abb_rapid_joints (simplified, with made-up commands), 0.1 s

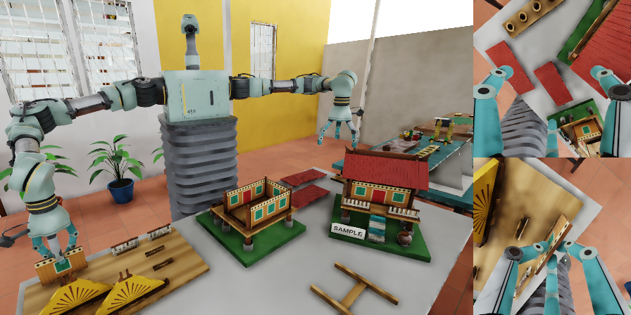R joints 63 73 -86 87 -119 80 -21, 419 -519 77, 0 1 -100, -98 -22 0, 14, tips 0 -15 147, 13 7 147, -14 8 147. L joints 91 80 -87 102 -127 115 -4, 406 497 263, 0 0 -100, 98 21 0, 134, tips 0 75 147, 65 -38 147, -65 -37 147. Torso joints 434. Base. Camera 1090 -295 530, -86 40 -33, 43 90 -2
T_ROB_R: MoveAbsJ [63.2,73.3,-85.8,87.2,-119.4,80.4,-20.6], v10, fine, tool0;
T_ROB_R: g_MoveTo 14.3;
T_ROB_R: Set_thumb [0.0,-14.9,146.6];
T_ROB_R: Set_index [13.0,7.3,146.9];
T_ROB_R: Set_middle [-13.7,7.7,146.8];
T_ROB_L: MoveAbsJ [90.6,80.0,-86.7,101.7,-127.4,114.7,-4.3], v10, fine, tool0;
T_ROB_L: g_MoveTo 133.9;
T_ROB_L: Set_thumb [0.0,74.7,146.8];
T_ROB_L: Set_index [65.2,-37.5,146.6];
T_ROB_L: Set_middle [-64.9,-37.4,146.8];
Set_torso [434.3];
Set_base [0.0,0.0,0.0];

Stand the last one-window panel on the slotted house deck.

T_ROB_R: MoveAbsJ [63.2,73.4,-85.8,87.3,-119.5,80.4,-20.6], v10, fine, tool0;
T_ROB_R: g_MoveTo 4.5;
T_ROB_R: Set_thumb [0.0,-9.9,146.6];
T_ROB_R: Set_index [8.0,4.3,146.9];
T_ROB_R: Set_middle [-8.7,4.7,146.8];
T_ROB_L: g_MoveTo 134.2;
T_ROB_L: Set_thumb [0.0,75.0,146.7];
T_ROB_L: Set_index [64.6,-37.8,146.5];
T_ROB_L: Set_middle [-64.6,-36.9,146.7];
